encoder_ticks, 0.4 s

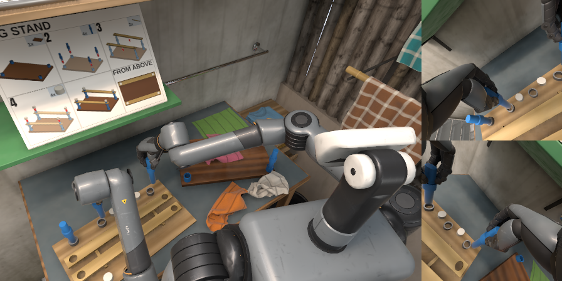R joints 95 4 -88 75 61 -52 62, 523 301 970, 0 1 -100, 74 67 1, 12, tips 16 34 124, 25 61 125, 6 62 125, -13 56 121. L joints -3 19 26 132 14 -98 14, 422 475 963, 1 0 -100, -88 -47 -1, 11, tips 16 -32 123, 24 -58 125, 6 -62 125, -13 -54 121. Torso joints 657. Base. Camera -116 284 1730, 67 -21 -71, -23 -97 7
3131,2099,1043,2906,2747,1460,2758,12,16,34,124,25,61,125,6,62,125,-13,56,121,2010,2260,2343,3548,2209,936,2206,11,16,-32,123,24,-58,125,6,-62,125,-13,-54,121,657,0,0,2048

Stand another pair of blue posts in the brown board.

3090,2243,1067,3050,2706,1410,2786,0,21,60,113,24,46,119,6,53,121,-14,56,121,2015,2237,2238,3617,2132,879,2273,0,20,-58,113,23,-42,118,6,-53,121,-13,-55,121,657,0,0,2048
